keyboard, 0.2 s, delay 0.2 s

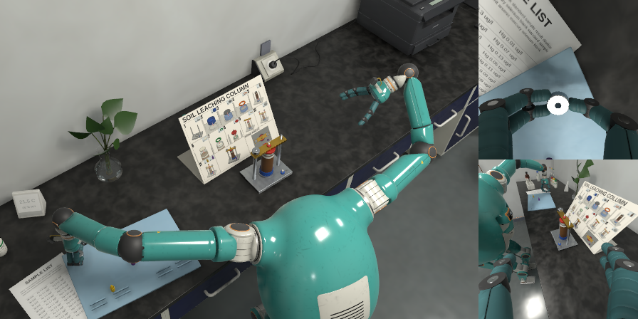R 458 1322 1393, -80 55 -25, -32 -4 95, 126, tips 0 -75 146, 12 74 147, -12 74 147. L -533 1611 918, 1 100 0, 0 0 100, 21, tips 0 21 129, 12 -18 130, -12 -17 130. Base. Camera 2467, 2 76 65, 100 -2 0

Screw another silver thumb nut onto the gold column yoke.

L> d26 r8 w17 q4 x15
